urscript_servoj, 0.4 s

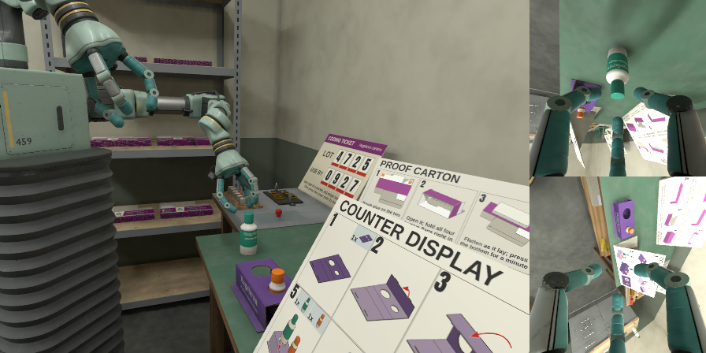R joints 117 33 -84 114 -123 105 -136, 505 -91 391, 51 14 -85, 85 7 52, 54, tips 0 -35 146, 30 17 146, -30 17 147. L joints 91 58 -100 118 -139 71 153, 544 252 139, 50 -15 -85, -16 95 -26, 54, tips 0 35 147, 30 -18 147, -30 -17 147. Torso joints 362. Base. Camera 957 -517 413, -41 88 -22, 90 43 3
servoj([2.0451, 0.5817, -1.4730, 1.9882, -2.1534, 1.8278, -2.3812]) # right
rq_move(159) # right
set_thumb([0.000, -0.035, 0.146]) # right
set_index([0.030, 0.017, 0.146]) # right
set_middle([-0.030, 0.017, 0.147]) # right
servoj([1.5847, 1.0114, -1.7433, 2.0645, -2.4227, 1.2370, 2.6670]) # left
rq_move(159) # left
set_thumb([0.000, 0.035, 0.147]) # left
set_index([0.030, -0.018, 0.147]) # left
set_middle([-0.030, -0.017, 0.147]) # left
set_torso([0.362])
set_base([0.000, 0.000, 0.0000])

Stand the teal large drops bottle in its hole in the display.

servoj([2.0503, 0.5807, -1.4714, 1.9837, -2.1493, 1.8311, -2.3859]) # right
rq_move(158) # right
set_index([0.030, 0.018, 0.146]) # right
set_middle([-0.031, 0.017, 0.147]) # right
servoj([1.5516, 0.9742, -1.7844, 2.0082, -2.4516, 1.1657, 2.7097]) # left
set_thumb([0.000, 0.035, 0.146]) # left
set_middle([-0.030, -0.018, 0.146]) # left
set_torso([0.360])
set_base([0.000, 0.000, 0.0001])
